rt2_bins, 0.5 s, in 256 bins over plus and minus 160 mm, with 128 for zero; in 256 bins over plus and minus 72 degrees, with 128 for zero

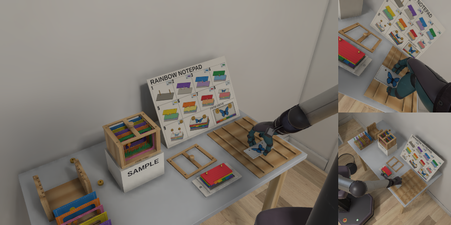R 562 79 88, 0 0 -100, 78 63 0, 47, tips 15 15 124, 24 77 125, 6 77 125, -10 41 61, -22 40 55. Base. Camera -268 314 811, 81 10 -57, 12 -99 -1

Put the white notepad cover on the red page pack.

0 80 208 125 129 128 127 171 128 128 128 128 128 128 128 128 128 128 128 128 128 128 128 128 128 128
